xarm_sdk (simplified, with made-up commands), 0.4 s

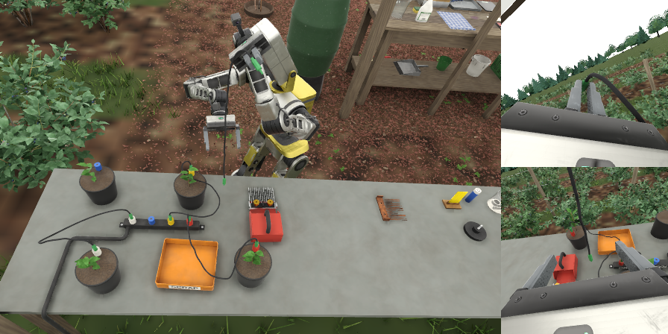R 426 169 366, 34 84 -42, 93 -38 0, 110. L 434 325 828, 41 87 26, 77 -18 -61, 12. Base. Camera 876 926 1295, -40 -51 -76, -84 53 9
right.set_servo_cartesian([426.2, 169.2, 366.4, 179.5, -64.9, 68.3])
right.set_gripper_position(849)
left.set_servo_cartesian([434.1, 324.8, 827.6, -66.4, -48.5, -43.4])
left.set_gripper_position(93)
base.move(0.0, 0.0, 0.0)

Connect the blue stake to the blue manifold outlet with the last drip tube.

right.set_servo_cartesian([458.1, 249.5, 357.7, 180.8, -64.9, 67.2])
right.set_gripper_position(850)
left.set_servo_cartesian([433.9, 325.4, 827.8, -66.4, -48.6, -43.4])
left.set_gripper_position(0)
